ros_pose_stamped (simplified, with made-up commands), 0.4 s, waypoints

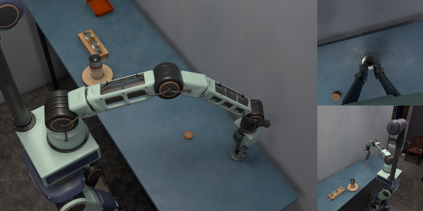R 605 -316 37, 0 0 -100, 0 -100 0, 17. Base. Camera -155 -788 1492, 34 47 -82, 83 -56 3
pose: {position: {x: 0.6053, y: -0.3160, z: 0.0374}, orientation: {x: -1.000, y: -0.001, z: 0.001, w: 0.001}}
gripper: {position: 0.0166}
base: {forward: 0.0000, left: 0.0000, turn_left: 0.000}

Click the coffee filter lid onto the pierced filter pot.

pose: {position: {x: 0.6008, y: -0.3040, z: 0.0743}, orientation: {x: -1.000, y: -0.004, z: 0.001, w: -0.002}}
gripper: {position: 0.0110}
base: {forward: -0.0003, left: -0.0001, turn_left: 0.000}
